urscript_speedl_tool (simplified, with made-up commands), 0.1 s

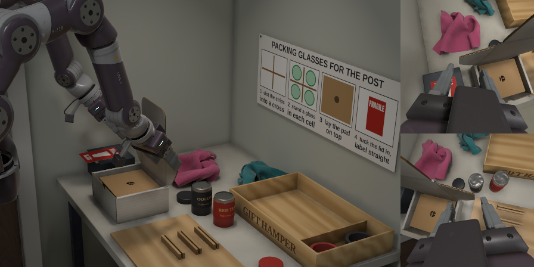R -82 664 1522, 41 77 50, 77 0 -64, 57. L -216 668 1756, 64 76 7, 11 0 -99, 57. Base. Camera 838, 0 36 93, 100 -1 0

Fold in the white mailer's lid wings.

right: speedl(in_tool([0.005, -0.003, 0.029, 0.06, -0.01, -0.07]), a=5)
right: rq_move(99)
left: speedl(in_tool([0.007, 0.001, 0.032, -0.03, 0.00, 0.03]), a=5)
left: rq_move(100)
set_base([0.000, 0.000, 0.00])
